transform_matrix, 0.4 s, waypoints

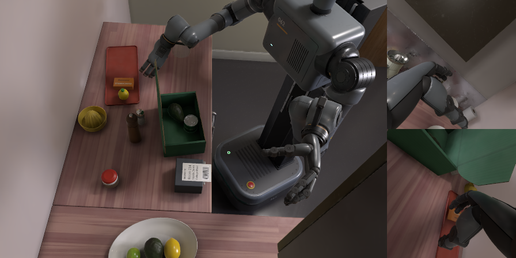R 495 -356 94, 16 -49 -86, 79 58 -19, 72, tips 17 2 124, 28 91 125, 6 91 125, -17 91 121. L 505 398 452, 98 -13 -13, -13 -99 3, 96, tips 17 13 122, 29 -106 123, 6 -107 125, -18 -107 121. Base. Camera 866 572 1135, -30 -46 -84, -88 48 5
right matrix: -0.591 0.791 0.156 0.495 0.647 0.581 -0.493 -0.356 -0.481 -0.190 -0.856 0.094; gripper: 0.072; thumb: 0.017 0.002 0.124; index: 0.028 0.091 0.125; middle: 0.006 0.091 0.125; ring: -0.017 0.091 0.121
left matrix: 0.133 -0.132 0.982 0.505 0.009 -0.991 -0.135 0.398 0.991 0.026 -0.130 0.452; gripper: 0.096; thumb: 0.017 0.013 0.122; index: 0.029 -0.106 0.123; middle: 0.006 -0.107 0.125; ring: -0.018 -0.107 0.121
base: 0.000 0.000 0.000

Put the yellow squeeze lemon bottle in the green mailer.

right matrix: -0.836 0.468 0.287 0.547 0.370 0.867 -0.334 -0.359 -0.405 -0.173 -0.898 0.098; index: 0.027 0.090 0.125; ring: -0.016 0.090 0.121
left matrix: 0.133 -0.132 0.982 0.504 0.009 -0.991 -0.134 0.398 0.991 0.026 -0.130 0.452
